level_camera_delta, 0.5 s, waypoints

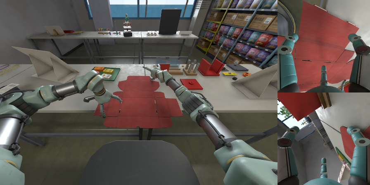R 113 425 755, -25 32 91, -79 48 -39, 139, tips 0 -78 147, 66 38 147, -67 39 147. L -200 479 397, 3 98 21, -77 -11 63, 142, tips 0 78 147, 70 -41 146, -68 -39 146. Base. Head 0 42. Camera 507, 0 68 73, 100 0 0

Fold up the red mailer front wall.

R501491505502500501502i501501499m500500500 L497491495499499500498t500499500i497502500m501500500 B500500500
